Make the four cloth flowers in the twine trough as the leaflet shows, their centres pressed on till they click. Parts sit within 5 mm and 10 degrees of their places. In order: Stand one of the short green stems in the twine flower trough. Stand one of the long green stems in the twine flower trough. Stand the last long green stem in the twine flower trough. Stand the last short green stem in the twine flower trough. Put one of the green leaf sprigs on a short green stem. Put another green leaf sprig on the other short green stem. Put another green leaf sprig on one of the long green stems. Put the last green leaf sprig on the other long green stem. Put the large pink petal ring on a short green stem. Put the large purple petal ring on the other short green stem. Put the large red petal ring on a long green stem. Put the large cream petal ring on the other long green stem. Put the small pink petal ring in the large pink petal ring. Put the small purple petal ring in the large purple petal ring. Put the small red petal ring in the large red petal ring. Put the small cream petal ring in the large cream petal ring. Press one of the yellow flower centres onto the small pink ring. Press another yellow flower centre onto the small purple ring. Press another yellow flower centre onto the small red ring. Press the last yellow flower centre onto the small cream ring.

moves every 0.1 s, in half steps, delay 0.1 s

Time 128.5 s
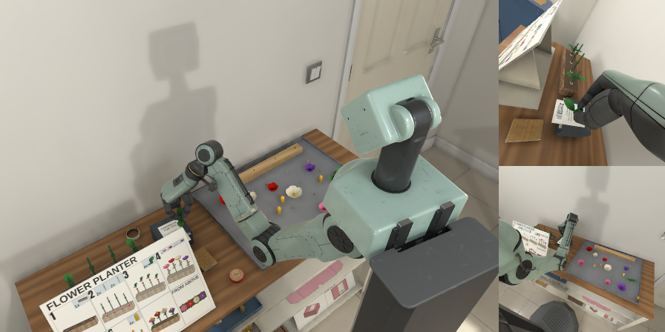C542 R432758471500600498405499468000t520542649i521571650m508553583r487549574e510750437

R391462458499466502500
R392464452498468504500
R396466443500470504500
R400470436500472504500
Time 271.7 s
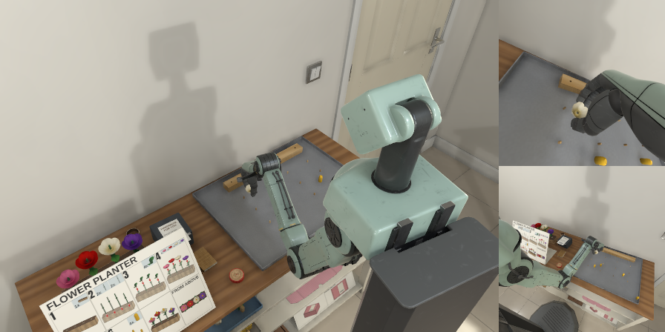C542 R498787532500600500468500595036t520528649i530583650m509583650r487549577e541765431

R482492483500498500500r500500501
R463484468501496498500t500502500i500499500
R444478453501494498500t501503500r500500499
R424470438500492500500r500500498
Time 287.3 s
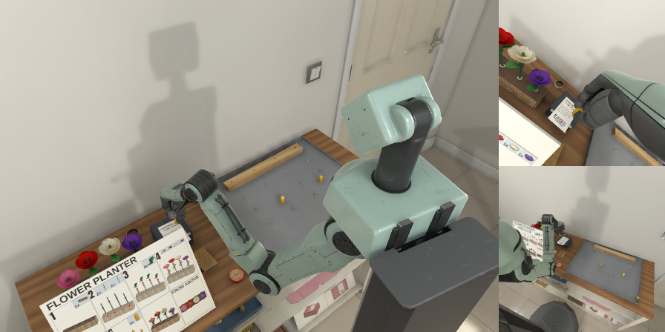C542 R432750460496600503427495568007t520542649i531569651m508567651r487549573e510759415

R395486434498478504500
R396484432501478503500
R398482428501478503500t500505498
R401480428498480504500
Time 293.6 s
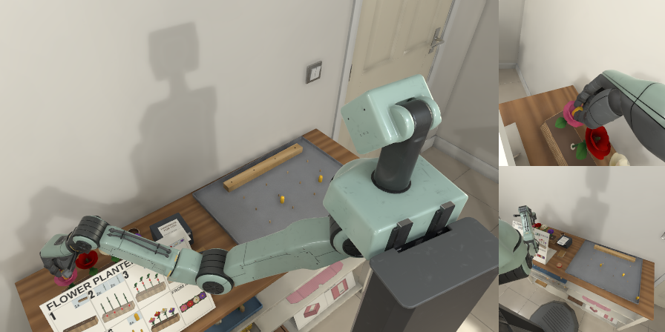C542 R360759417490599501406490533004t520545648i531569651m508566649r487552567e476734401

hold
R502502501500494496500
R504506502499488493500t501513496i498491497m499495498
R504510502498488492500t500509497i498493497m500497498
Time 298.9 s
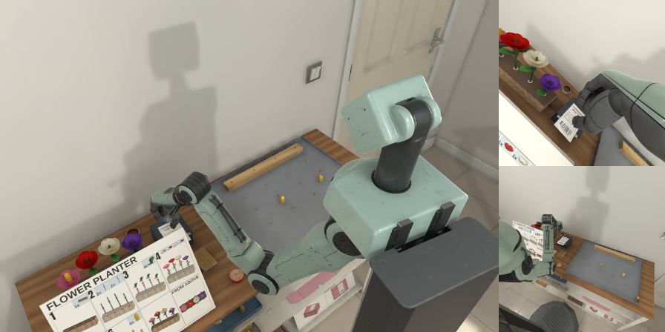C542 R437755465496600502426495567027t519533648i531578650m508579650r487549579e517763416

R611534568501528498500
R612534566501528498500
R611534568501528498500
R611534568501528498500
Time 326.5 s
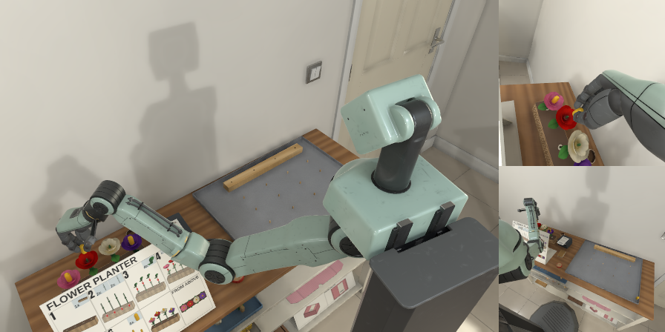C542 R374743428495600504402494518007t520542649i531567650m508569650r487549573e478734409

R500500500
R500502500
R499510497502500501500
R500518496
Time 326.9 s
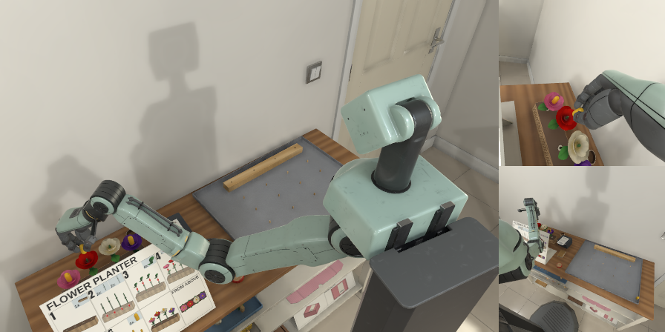C542 R374743428495600504402494518007t520542649i531567650m508569650r487549573e478734409

R499524493
R500526496501500498500
R501520498
R499512502
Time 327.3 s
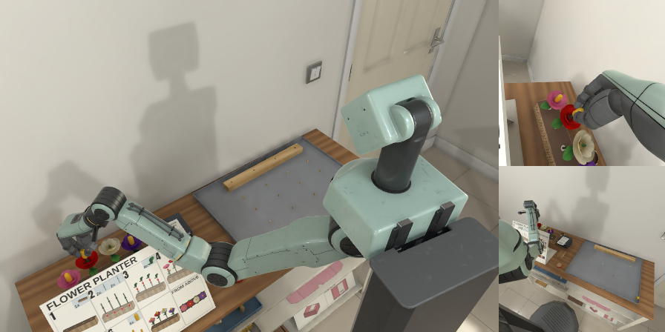C542 R374748427495600505402494518007t520542649i531567650m508569650r487549573e480736408

R495508504
R495508504
R498510504t499506499
R499510502
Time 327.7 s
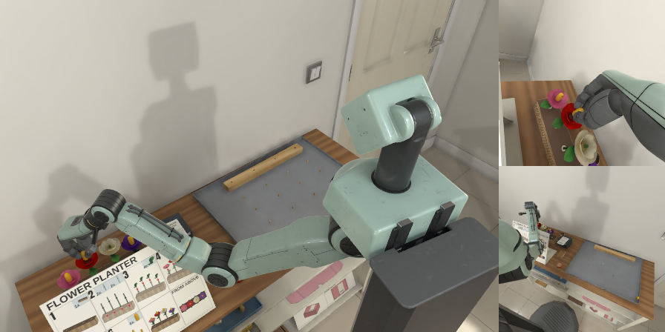C542 R373751428495600505402494518007t520542649i531567650m508569650r487549573e480737408

R499506502
hold
hold
hold
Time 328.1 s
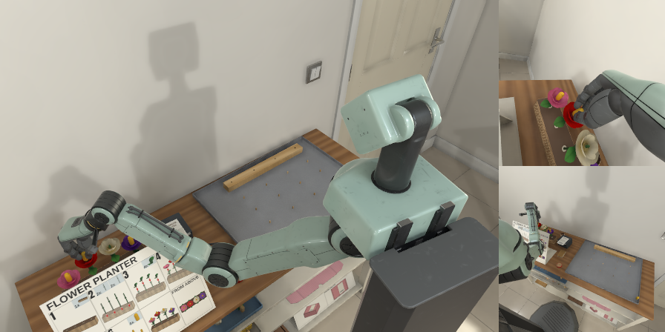C542 R373752428495600505402494518007t519542649i531567650m508569650r487549573e480737408

R502504501t501510497i499496499m500495498
R503510504t501516495i499493498m500493497r500501499
R503516504t502520493i498491497m500491496r500501497
R502518501m500490495
R502524501t502521492i498490496m499489494r500501497
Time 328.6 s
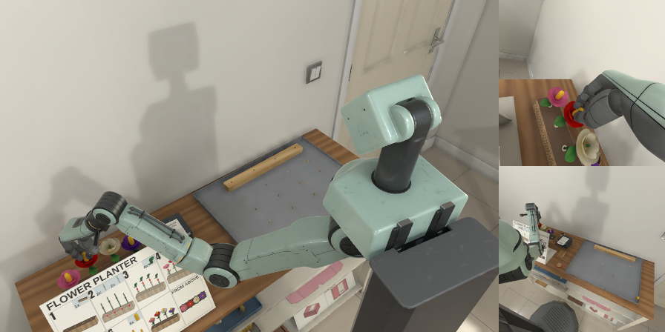C542 R373753428495600505402494518005t519544649i531566650m508569650r487550571e481738408

R500528500t502523491i498488495m499488494r500501497
R500528500t503525490m499487494
hold
R500518500i497488496m499487495
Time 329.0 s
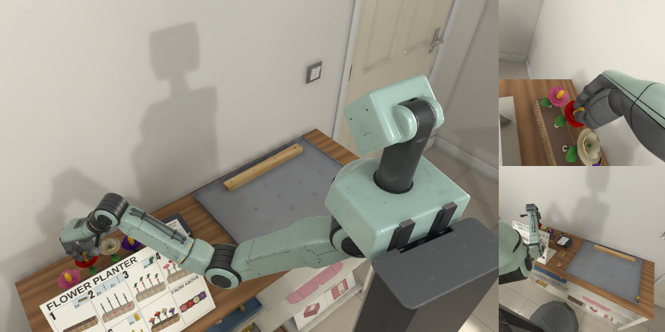C542 R373754428494600505402493518003t519545648i532565650m508569649r487551568e481738408

R500512500
R499504502
R500496500
R500488500
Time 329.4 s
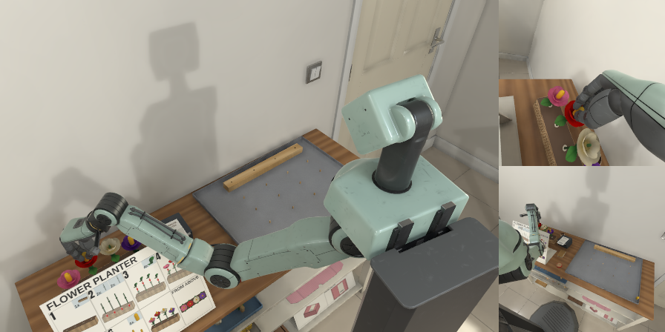C542 R373754429495600505402494518002t519545648i532563650m508570650r487551568e481738408

R500482500
R500482500
R500486500
R500492500
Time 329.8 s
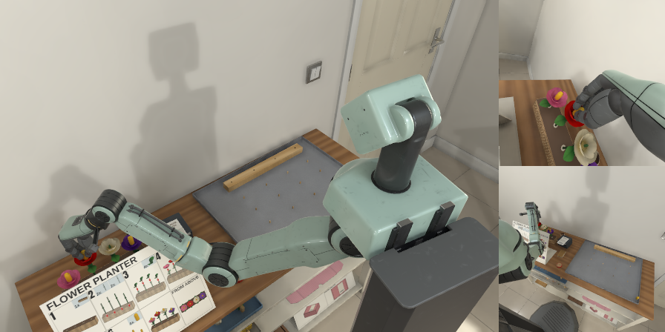C542 R373751429495600505402494518002t519545648i532563650m508569650r487551568e480737408

hold
hold
R503504499500496496500t502517494i497493497m500489495r500501499
R504508500500494491500t501513496i497495498m500491497
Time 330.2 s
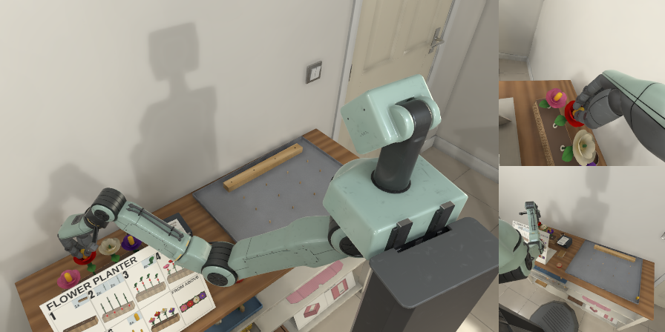C542 R373750429495600505402494518002t519545648i532563650m508569650r487551568e480737408

R504510500499494493500t501510497i498496498m500493497
R504512500498496495500t501508498i499497499m500494498
R504514500t500506498i499498499m500495498
R502508501t500505498m500496498r500499501
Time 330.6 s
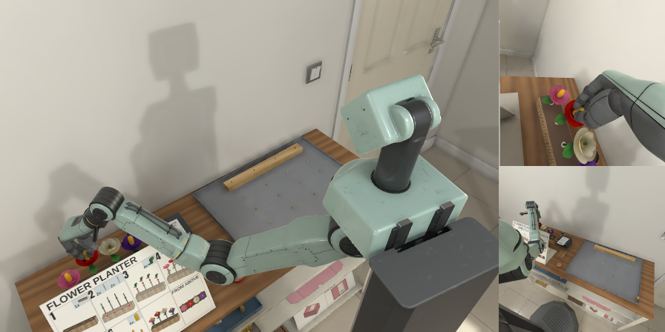C542 R374752428500600505401499514004t520544649i531564650m508569650r487552567e479735409

R500504500t499505499i499498499r500499502
Rt499504499i499499499m500497499r500498503
Rt499503500m500498500r500499504
Rt499503499r500499504
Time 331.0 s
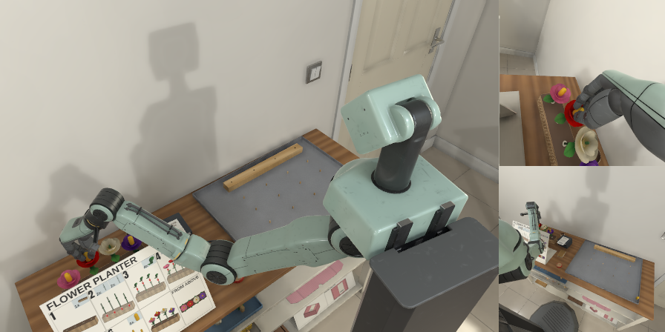C542 R374754429500600504401500514005t520543649i531565650m508569650r487551569e479736409

Rm500497499r500499504
Ri500499500
R501498498499498497500
R501496498
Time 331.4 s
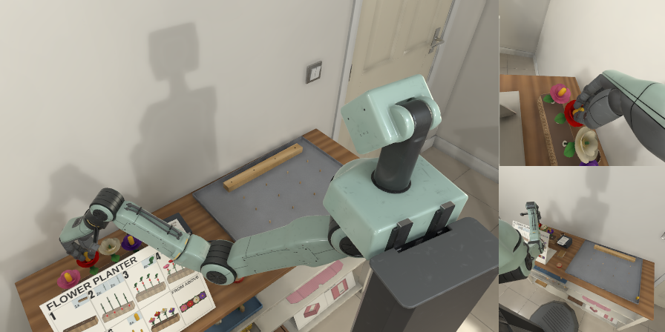C542 R374754429500600504401500514005t520543649i531566650m508569650r487549574e479736409

R500500500
hold
hold
hold
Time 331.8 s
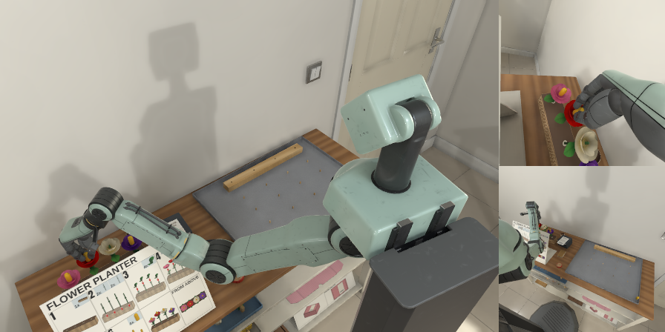C542 R375754428502600504401501513005t520543649i531565650m508569650r487549574e479735409

R501502498t499502500m500498500
Rt500501500i500499500m500499500
Rt500499500i500501500m500501500
hold
Rt500499500i500502500m500502500
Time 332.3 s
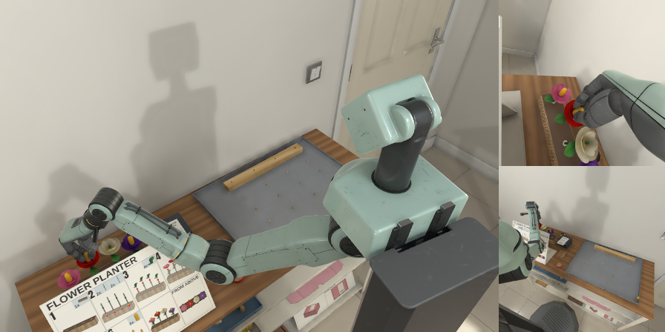C542 R375754428501600504401501513006t520542649i532566650m508570650r487549574e479735409

Rt500498500i500502500
Rt500495500i500506500m500504500
Rt500492499i501511500m500506499r500500502
Ri500511500m501505499r500499504
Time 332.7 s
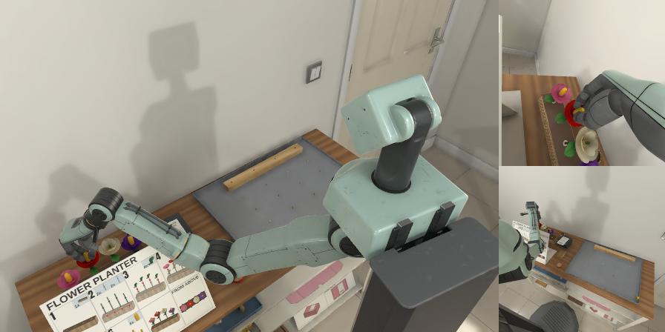C542 R375754428502600504401501513012t520540649i531569649m507573650r487549574e479735409

Rt499497500i499505500m501502500r500499504
R502498501t500501500m500499500
R502496501i499499500r500500502
R500492500t500502500i500498500
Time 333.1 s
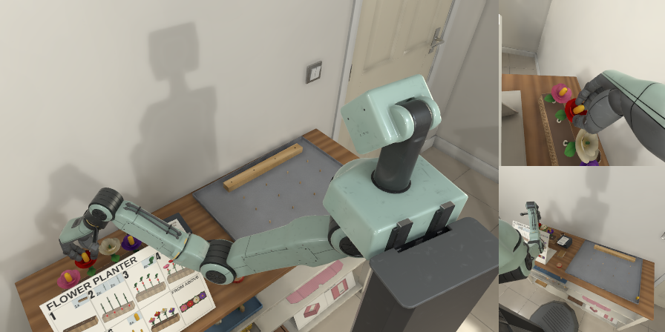C542 R375754428502600504401501513022t519535648i531577650m508577650r487548578e479735409

R500490500m500499500
R500490500
hold
hold
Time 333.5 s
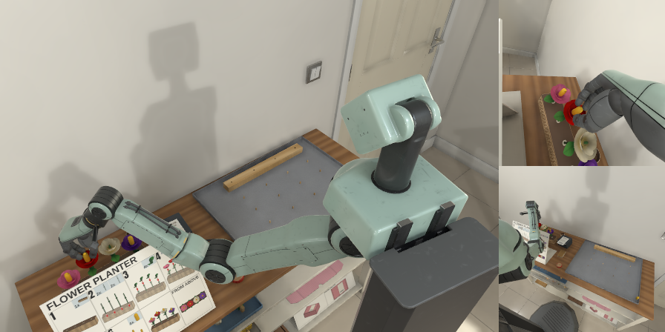C542 R375752428502600504401501513019t520537648i531575650m508575650r487548580e478734409

hold
hold
hold
R499500502497500505500
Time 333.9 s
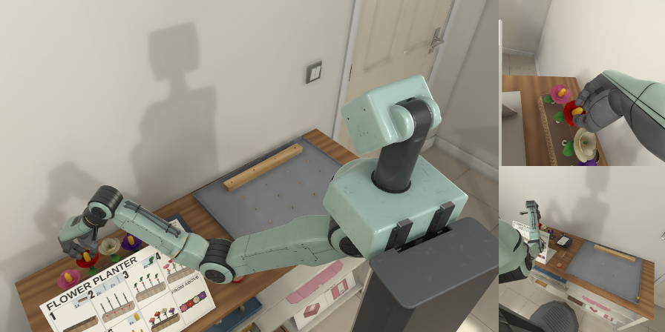C542 R375752428502600504401501513019t520537648i531575650m508575650r487548580e478734409

R499500502495500509500
R500504504495500509500
R500506504498500508500
R501504503497500505500
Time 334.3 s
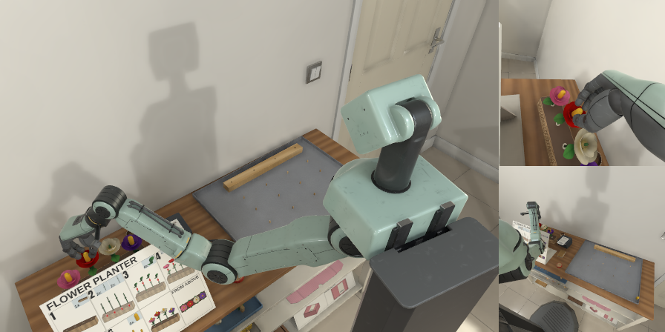C542 R374752429497600502401497513019t520537648i531575650m508575650r487548580e480736410

R500500500
hold
R500500500
Ri500499500m500499500
Rt500504500i500496500m500496500
Rm500496500
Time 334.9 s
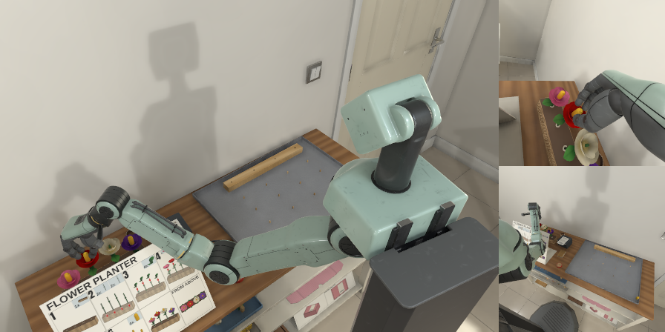C542 R374753429494600500401494513019t520537648i531574650m508575650r487548580e481737410

Rt500504500i500496500m500495500
Rt500504500i500496500m500495500
Ri500496500m500495500
Rt500499500i500495500m500495500
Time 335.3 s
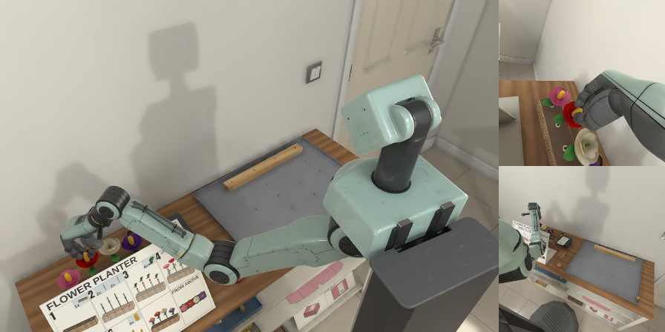C542 R374753429494600500401494513008t520542649i531569650m508569650r487548580e481737410

Rt500502499i500499499m500499499
Rt500505499r500500497
Rt500507499i499500500m500499499r500500496
hold
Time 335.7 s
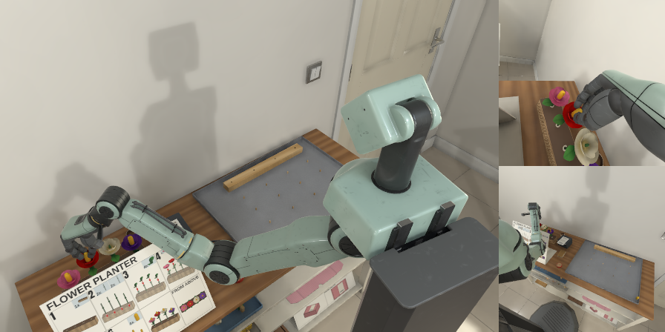C542 R374753429495600500401495513007t520542649i531568649m508568650r487548579e481738410

Rt500504499i499497499r500501497
hold
R500500500t501505499m500497499r500501498
R500494500t501509497i499495499m500495498r500501497
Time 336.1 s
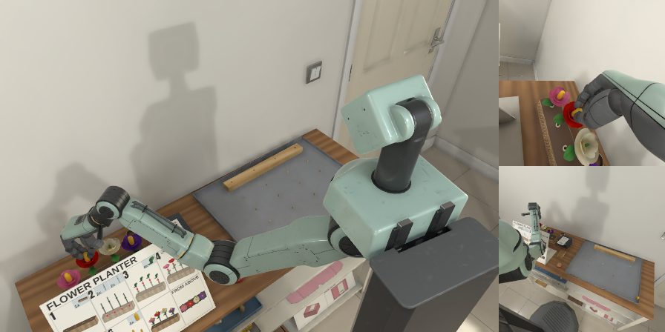C542 R374753429495600500401495513006t520543649i531568650m508568650r487550574e481737410

R500486500t501510497r500501497
R500482500t501510497r500501497
R500484500i499494498r500501497
R500490500r500501497
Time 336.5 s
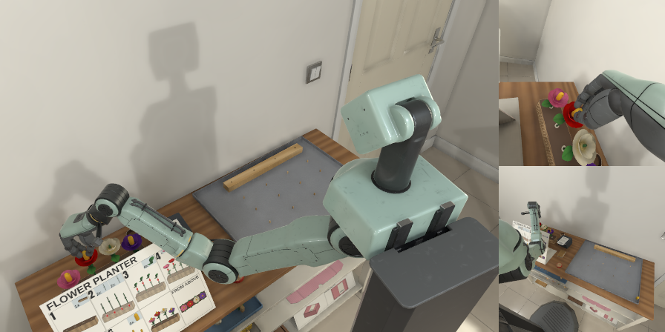C542 R374750429494600500401494513005t520544649i531568650m508567650r487551571e480737410

hold
hold
R500502500499488497500t501509497i499496498
R500506500499478493500t500507498i499497499m500496499
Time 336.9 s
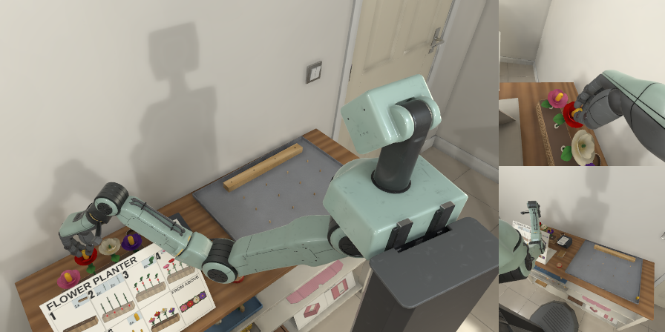C542 R374749429495600500401495512005t520543649i531568650m508567650r487552568e480736410

R501510503499474493500t500506498m500497499
R500512500499474493500t500505499m500498499r500499501
R500510500498484495500t500504499i500497499r500499502
R502510501498494499500i500498499r500499503
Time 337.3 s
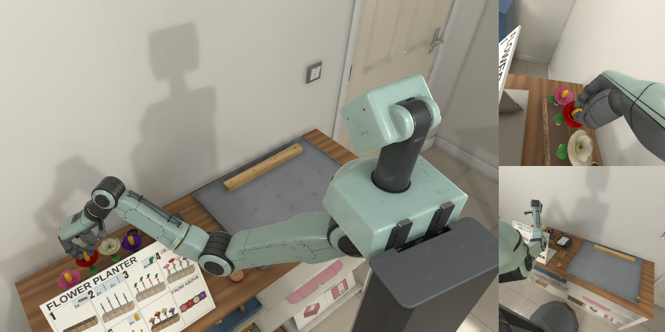C542 R374751429500600500400500494006t520543649i530568650m508567650r487551569e478732414

Rt500504499r500499503
R501502498i500499500r500499503
Rm500499500
Rr500500502
